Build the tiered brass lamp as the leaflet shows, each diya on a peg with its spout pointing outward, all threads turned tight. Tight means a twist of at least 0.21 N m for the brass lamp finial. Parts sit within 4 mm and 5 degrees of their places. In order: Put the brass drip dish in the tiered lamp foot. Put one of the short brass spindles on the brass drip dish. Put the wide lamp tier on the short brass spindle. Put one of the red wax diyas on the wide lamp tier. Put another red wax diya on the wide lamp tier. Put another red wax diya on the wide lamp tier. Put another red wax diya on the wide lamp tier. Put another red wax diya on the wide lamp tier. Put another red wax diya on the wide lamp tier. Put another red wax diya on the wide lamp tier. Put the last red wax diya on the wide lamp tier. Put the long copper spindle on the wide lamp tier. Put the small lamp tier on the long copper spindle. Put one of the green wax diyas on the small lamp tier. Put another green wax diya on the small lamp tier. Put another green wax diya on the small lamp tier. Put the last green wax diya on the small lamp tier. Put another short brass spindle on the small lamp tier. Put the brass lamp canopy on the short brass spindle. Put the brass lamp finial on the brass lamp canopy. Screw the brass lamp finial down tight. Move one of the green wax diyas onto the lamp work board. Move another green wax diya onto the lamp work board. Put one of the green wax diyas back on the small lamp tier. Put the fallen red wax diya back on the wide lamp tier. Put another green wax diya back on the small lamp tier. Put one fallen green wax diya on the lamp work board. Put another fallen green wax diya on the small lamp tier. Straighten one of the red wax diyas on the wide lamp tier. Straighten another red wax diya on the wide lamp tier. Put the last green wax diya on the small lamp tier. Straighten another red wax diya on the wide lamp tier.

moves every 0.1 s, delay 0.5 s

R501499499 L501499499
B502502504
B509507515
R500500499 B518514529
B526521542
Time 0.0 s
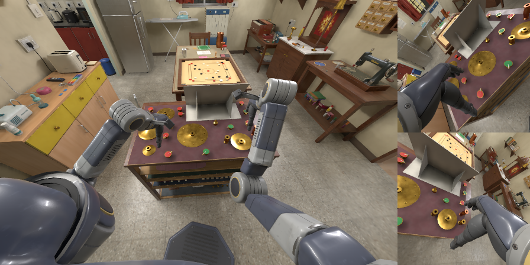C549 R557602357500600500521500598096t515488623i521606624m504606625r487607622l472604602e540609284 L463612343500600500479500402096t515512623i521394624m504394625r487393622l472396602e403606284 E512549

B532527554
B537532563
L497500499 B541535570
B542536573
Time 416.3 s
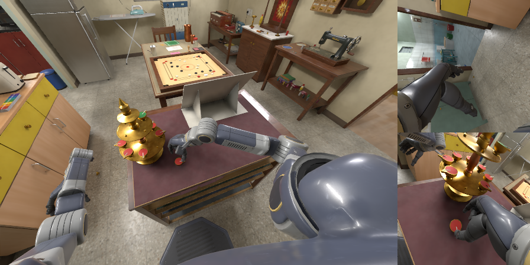C550 R476634327486597482422500563034t515513625i515580625m506544574r490540566l479539559e580600311 L357669284521577439594500533096t515512623i521394624m504394625r487393622l472396602e408614256 E480550

R503501498496517507500
R503502498497516507500
R503502497497516507500e497517474
R503503496497517507500
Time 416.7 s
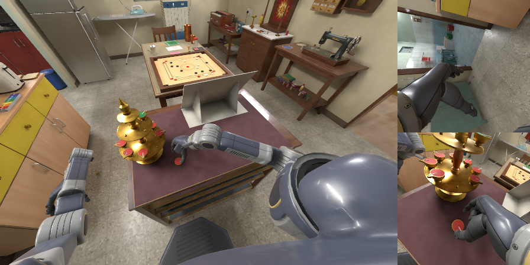C550 R477634327473594479440500580034t515513625i515580625m506544574r490540566l479539559e582607304 L357668284521577439594500533096t515512623i521394624m504394625r487393622l472396602e408614256 E480550

R503504496498517507500
R503505497498516507500
R502506497499512506500
R501507498500509504500
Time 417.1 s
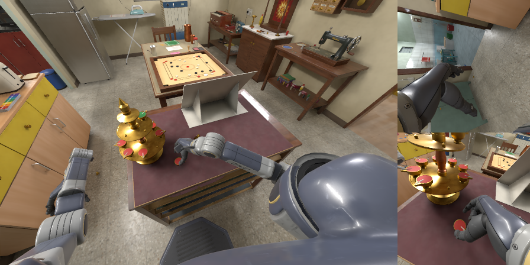C550 R477635326458589483462500593034t515513625i515580625m506544574r490540566l479539559e581616293 L357668284521577439594500533096t515512623i521394624m504394625r487393622l472396602e408614256 E480550

R501505498500505502500
hold
hold
hold
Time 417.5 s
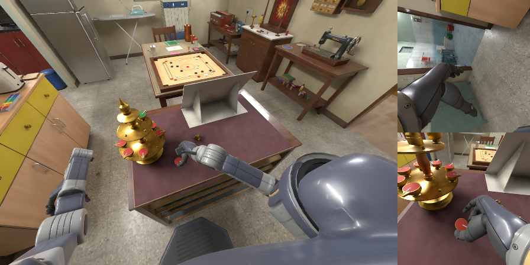C550 R478637326445583493488500599034t515513625i515580625m506544574r490540566l479539559e579624278 L357669284521577439594500533096t515512623i521394624m504394625r487393622l472396602e408614256 E480550

R501505500
R500511501
R501514501
R501512499
R501507499
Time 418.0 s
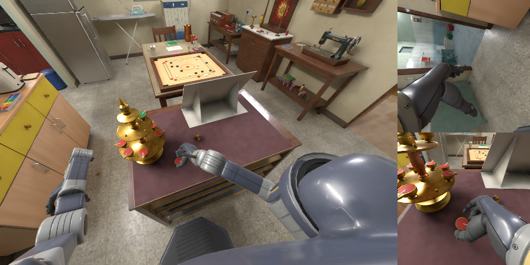C550 R477638325443582495492500600034t515513625i515580625m506544574r490540566l479539559e579624275 L357669284521577439594500533096t515512623i521394624m504394625r487393622l472396602e408614256 E480550

hold
hold
Rt500505500i500496500
Rt500506500i500495500
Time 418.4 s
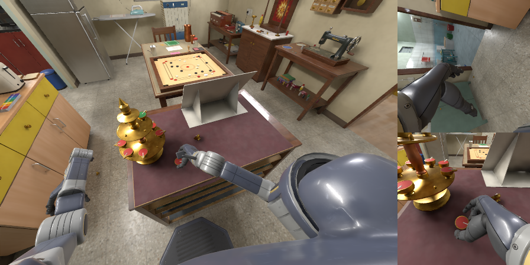C550 R477642326443582495492500600034t515513625i515580625m506544574r490540566l479539559e580624275 L357669284521577439594500533096t515512623i521394624m504394625r487393622l472396602e408614256 E480550

Ri500495500
Rt500505500i500495500
Rt500504500i500495500
Rt500504500i500495500
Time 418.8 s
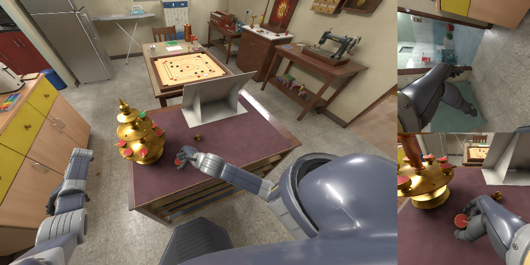C550 R477644326443582495492500600034t515513625i515580625m506544574r490540566l479539559e581623275 L357669284521577439594500533096t515512623i521394624m504394625r487393622l472396602e408614256 E480550

Rt500505500i500495500
Rt500503499i500497499
Rt501508498i501492498m500500498r500500498l500500499
Rt501513497i502488497m500500497r500500497l501500497
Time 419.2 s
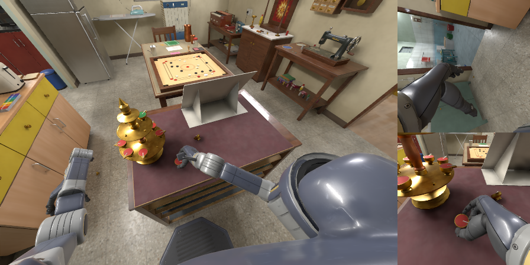C550 R477644326443582495492500600024t515519625i515574625m506544574r490540566l479539559e581623275 L357669284521577439594500533096t515512623i521394624m504394625r487393622l472396602e408614256 E480550

Ri502488497
Ri501487498m500500497r500500497
Rm500500497r500500497l501500498
Ri501488498m500500497l500500498
Rt501513497m500500497r499500497l500500498
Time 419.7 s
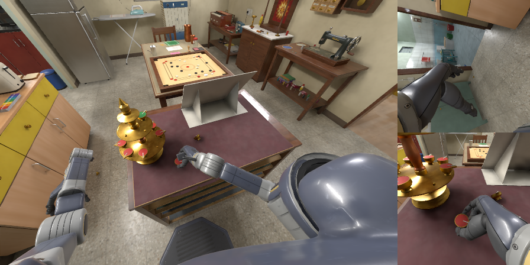C550 R477644326443582495492500600022t515521624i515572625m506544574r490540565l478539559e581623275 L357669284521577439594500533096t515512623i521394624m504394625r487393622l472396602e408614256 E480550

R501499499m500500497l500500498
R500494499m500500497r500501497l500501498
R500487500
R499477500500502500500m500500497r500501498l500501498
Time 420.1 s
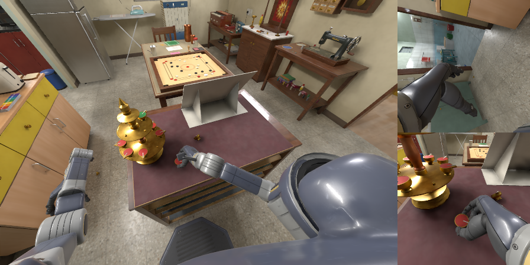C550 R477644326443582495492500600021t515522624i515571625m506544569r491540561l479539556e581623275 L357669284521577439594500533096t515512623i521394624m504394625r487393622l472396602e408614256 E480550

R497468500501504500500
R494467500501506500500
R493471500500508500500m500501499r500501499l500501499e462513500
R493474499500509500500e469505514
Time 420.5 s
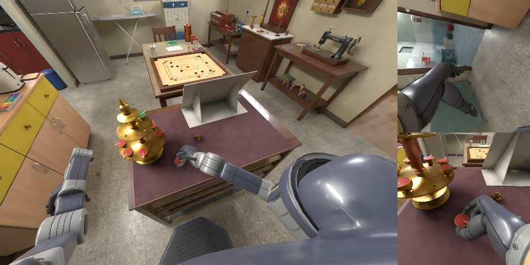C550 R477642326443582495492500600020t515522624i515571625m506544566r490541558l479540553e580624275 L357669284521577439594500533096t515512623i521394624m504394625r487393622l472396602e408614256 E480550

R492476500500510500500e476497531
R490476502500511500500e477491543
R487476503500512500500e472486546
R481478504500512501500e467482545
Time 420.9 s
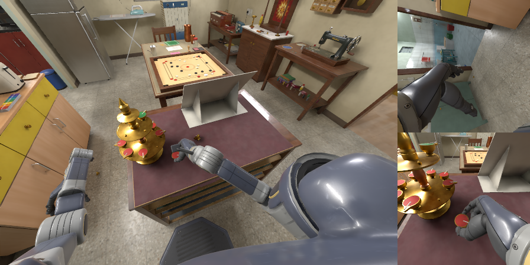C550 R475628327443582500501500600021t515522624i515571625m506544563r490541557l478541551e566629275 L357669284521577439594500533096t515512623i521394624m504394625r487393622l472396602e408614256 E480550

R476482505501512501500
R473489507501509500500
R473497509500505500500
R477502508
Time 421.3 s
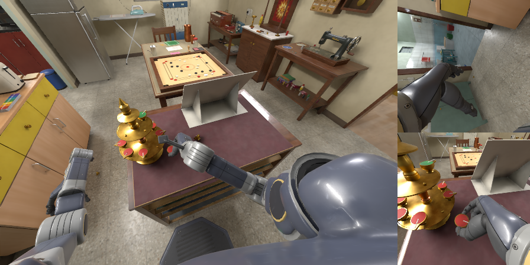C550 R471620328444582508515500599021t515522624i515571625m506545563r490542556l478542551e559628286 L357669284521577439594500533096t515512623i521394624m504394625r487393622l472396602e408614256 E480550

R484504506
R492503503
hold
R501499500
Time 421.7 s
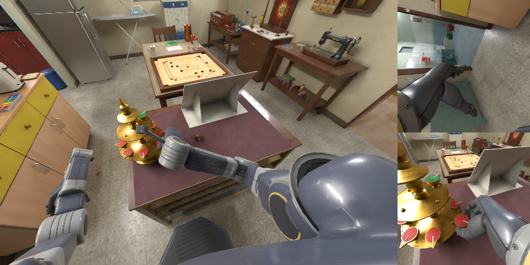C550 R461613331446582517530500595021t515522624i515571625m506545563r490542556l478542551e544620302 L357669284521577439594500533096t515512623i521394624m504394625r487393622l472396602e408614256 E480550

hold
hold
hold
R502504498
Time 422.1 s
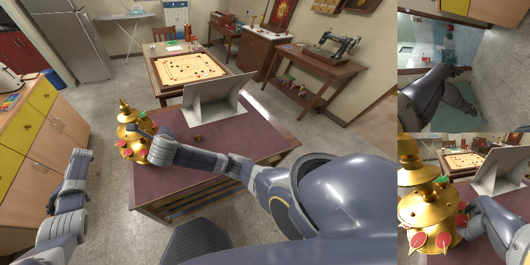C550 R455615334446582517531500595021t515522624i515571625m506545563r490542556l478542551e538618305 L357669284521577439594500533096t515512623i521394624m504394625r487393622l472396602e408614256 E480550

R502508498501501500500
R501510498
R501509499t501509499i501491498r500501500e505502498
R501505499t500503500i500497500
Rt500499500i500501500r500499500
Rt500498500i500502500r500499500
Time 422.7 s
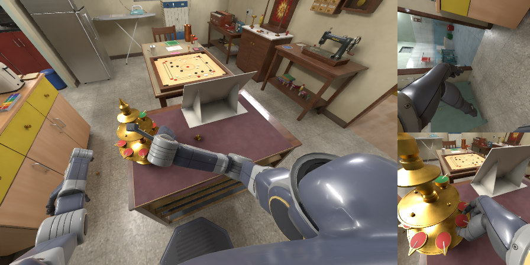C550 R455616334445582518531500595021t515522624i515571625m506545563r490542556l478542551e539618304 L357669284521577439594500533096t515512623i521394624m504394625r487393622l472396602e408614256 E480550

Rt500497500i500503500
Rt500496500i500504500
Rt500495500i500506500m500499505r500500503l500499504
Rm500498507r500499503l500499503
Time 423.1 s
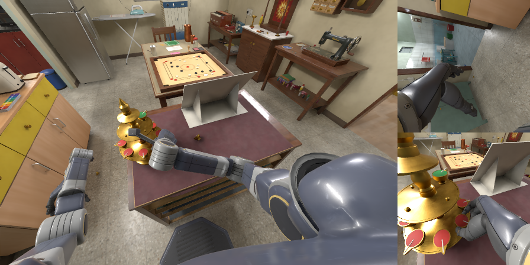C550 R455619334446582519532499595022t515521624i515571625m506545563r490543556l478542551e540619303 L357669284521577439594500533096t515512623i521394624m504394625r487393622l472396602e408614256 E480550

Rm500498508r500499507l501498506
Rm500500506l500499503
Rm500501505l500500503
Rr499500502l500500502
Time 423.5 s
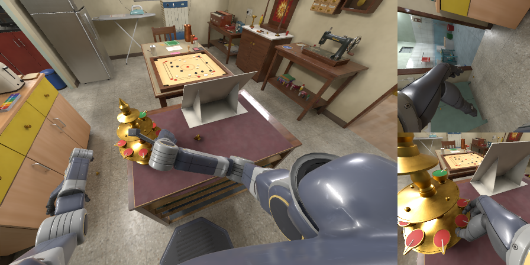C550 R455619333446582519532499595026t515518624i515575626m506545563r491542556l478542551e540619303 L357669284521577439594500533096t515512623i521394624m504394625r487393622l472396602e408614256 E480550

Rr499500502
hold
Rr500500502l501500501
R502498499
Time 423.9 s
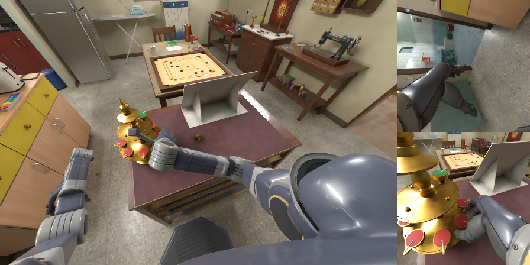C550 R455619333446582519532499595031t515515624i515579626m506543571r491540562l479540556e540619303 L357669284521577439594500533096t515512623i521394624m504394625r487393622l472396602e408614256 E480550

R505489498
R510480497l500499501
R523479497
R535486500t500504500i500496500
R537502513499502499500t500512500i500488500e527508491
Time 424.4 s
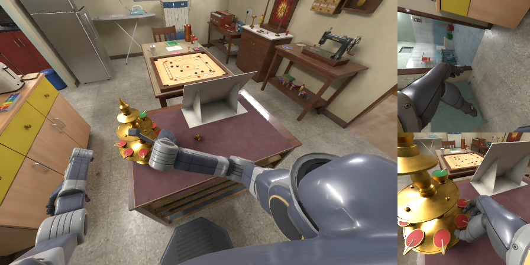C550 R455619333446582519532499595032t515514624i515579626m506544574r490540566l479540559e540619303 L357669284521577439594500533096t515512623i521394624m504394625r487393622l472396602e408614256 E480550

R533516527498505497500t500512500i500488500
R530522534498508495500t500511500i500487500
R528524535497510493500t500511500i500488500
R528524535497512492500t500509500i500494500e509498500
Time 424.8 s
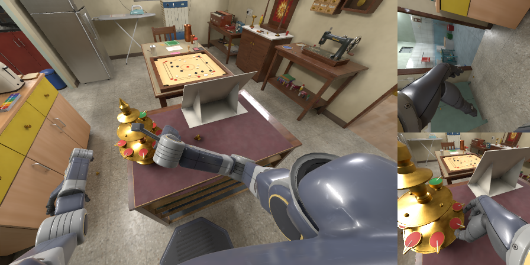C550 R464612333446582519532499595031t515515624i515579626m506544574r490540566l479539560e544620303 L357669284521577439594500533096t515512623i521394624m504394625r487393622l472396602e408614256 E480550

R528523535496512492500t500504500i501495500e507496504
R528522534496512492500i500497499e504495507
R527521533496512493500t500504498i501493498m500500499r500500499l500500499e502495508
R523517527496511494500t500502500i500499500m500500501r500500499l501500500e500495508
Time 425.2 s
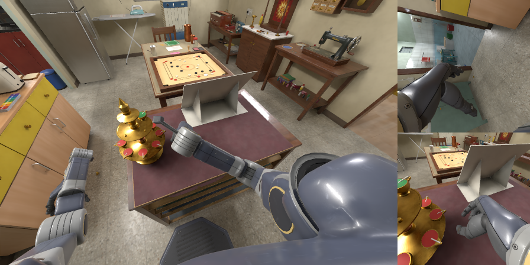C550 R477620346454586521542500591010t515529625i515564626m506544574r490540566l478539560e552622299 L357669284521577439594500533096t515512623i521394624m504394625r487393622l472396602e408614256 E480550

R516513519497508496500t500504499i500496499m500500499l500500499e499495507
R508506509499504498500t501506498i501494498m500500498r500500498l501501498
Rt500499500i500502500m499500500r500500501l500501500
R501499499t500498501m500500501r500500501l500500501
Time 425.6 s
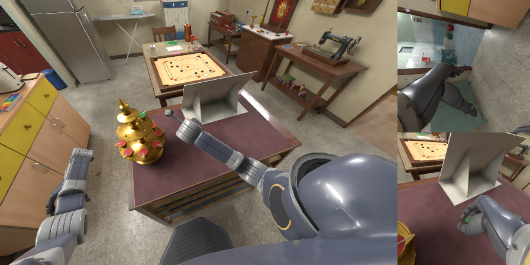C550 R490631362468592522557500582002t515534624i516558625m506544574r490540566l478539560e555620301 L357669284521577439594500533096t515512623i521394624m504394625r487393622l472396602e408614256 E480550

hold
R501501499
R502509499500502500500
R504516498500504500500
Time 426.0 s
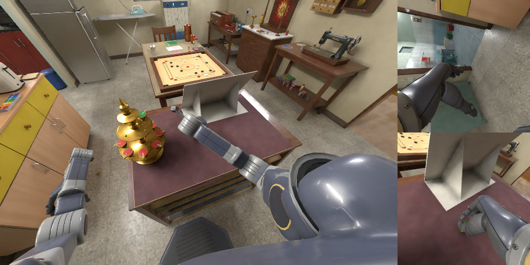C550 R494635367473594522563500577000t516539623i517553624m506544573r490540565l479539558e555619302 L357669284521577439594500533096t515512623i521394624m504394625r487393622l472396602e408614256 E480550

R506516496500504500500
R507511495
R508504495500501500500
R508499494
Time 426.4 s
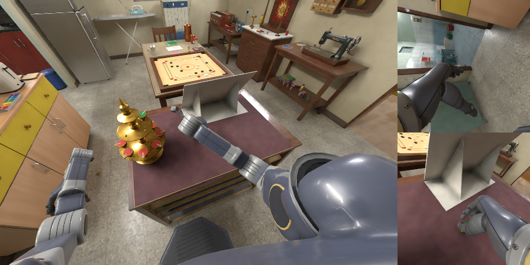C550 R494635367473594522564500577001t515535624i516558625m506544574r490540566l478539560e555619302 L357669284521577439594500533096t515512623i521394624m504394625r487393622l472396602e408614256 E480550

R507497493
R507497493
R508498493
R508498493
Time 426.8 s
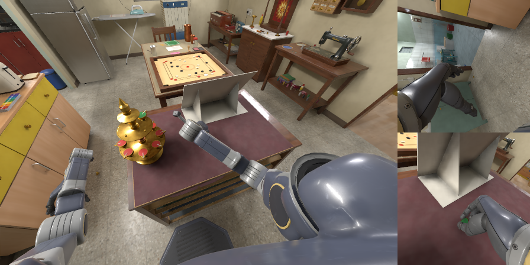C550 R497641366474594523567500574001t515535624i516558625m506544574r490540566l478539560e555622298 L357669284521577439594500533096t515512623i521394624m504394625r487393622l472396602e408614256 E480550

R508498493
R508499493
R508499493e505502494
R507498493e505501495
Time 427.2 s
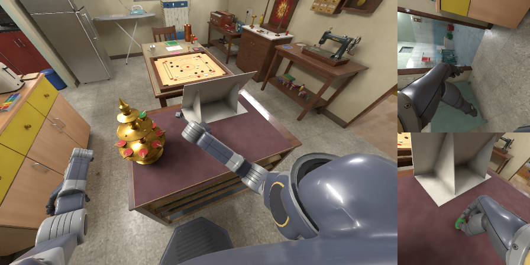C550 R499640363474594523567500574001t515535624i516558625m506544574r490540566l478539560e557624295 L357669284521577439594500533096t515512623i521394624m504394625r487393622l472396602e408614256 E480550

R508499493e504502493
R508499492e503503492
R508499492
R508498493
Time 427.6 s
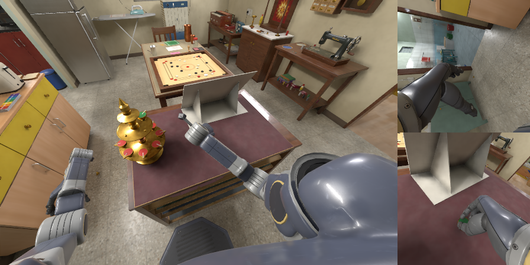C550 R503640360474594523567500574001t515535624i516558625m506544574r490540566l478539560e558625291 L357669284521577439594500533096t515512623i521394624m504394625r487393622l472396602e408614256 E480550

R507495494
R505491495
R503485497
R501480499
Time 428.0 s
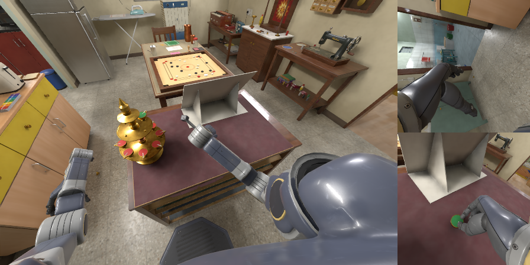C550 R506640357474594523567500574001t515535624i516558625m506544574r490540566l478539560e560627288 L357669284521577439594500533096t515512623i521394624m504394625r487393622l472396602e408614256 E480550

R500486500
R500495499
hold
hold
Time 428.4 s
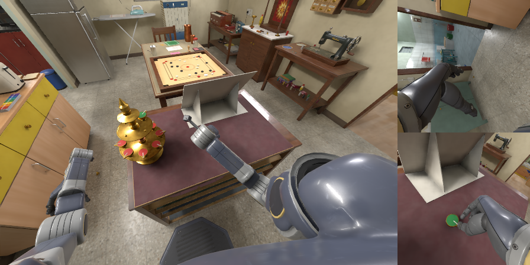C550 R508636355474594523567500574001t515535624i516558625m506544574r490540566l478539560e561627287 L357669284521577439594500533096t515512623i521394624m504394625r487393622l472396602e408614256 E480550

R500502502502497502500t500495500i499505500
R497504505504493504500t500487500i499513500
R495507507505490507500t500479500i499521500
R494509509506488508500t500482500e506509472
R495511508506490508500e503508473
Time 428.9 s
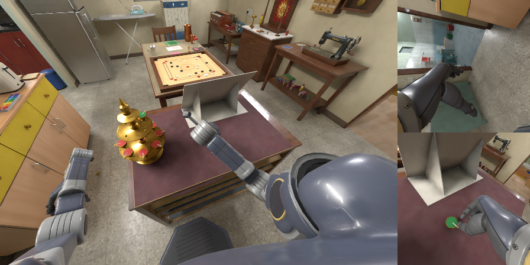C550 R508632355474594523567500574001t515535624i516558625m506544574r490540566l478539560e560626289 L357669284521577439594500533096t515512623i521394624m504394625r487393622l472396602e408614256 E480550

R497511505504493506500
R499507502502496503500
R500502500
hold
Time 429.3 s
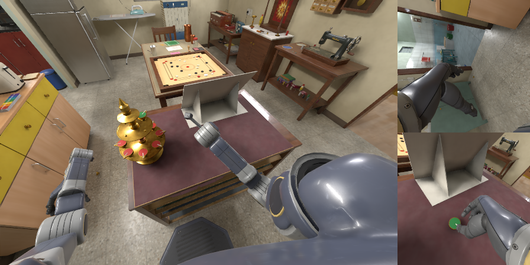C550 R506634357467591524560500580017t515524625i515570625m506544574r490540566l478539560e562628283 L357669284521577439594500533096t515512623i521394624m504394625r487393622l472396602e408614256 E480550

hold
R500506498
R499512498
R499514498
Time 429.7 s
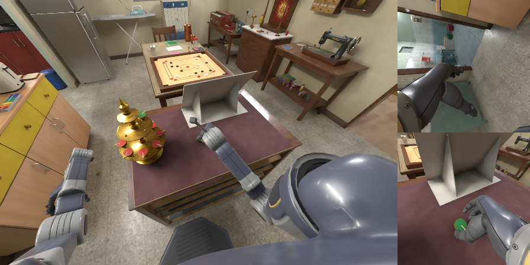C550 R504638360457587525550500586034t515513624i515580625m506544574r490540566l478539560e562631274 L357669284521577439594500533096t515512623i521394624m504394625r487393622l472396602e408614256 E480550

R500512499
R501507499
hold
hold
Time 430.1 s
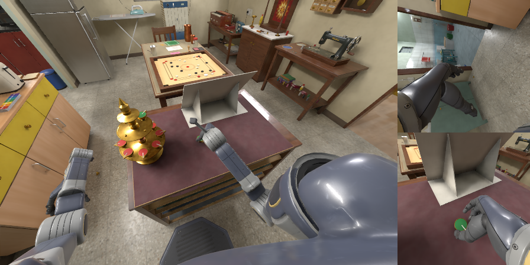C550 R504639360457586525550500586034t515513624i515580625m506544574r490540566l478539560e561631273 L357669284521577439594500533096t515512623i521394624m504394625r487393622l472396602e408614256 E480550

Rt500506500i500496500
Ri500495500
Rt500506500
Rt500504500i500495500
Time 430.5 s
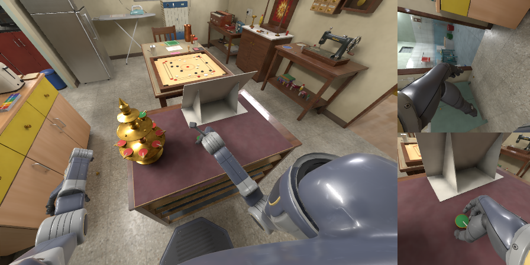C550 R504644360457586525550500586034t515513624i515580625m506544574r490540566l478539560e559632268 L357669284521577439594500533096t515512623i521394624m504394625r487393622l472396602e408614256 E480550

Rt500504500i500495500
Rt500504500
Rt500501500i500496500
Rt500503500i500497500
Rt500508499i501493499m500500498r500500498l501500498
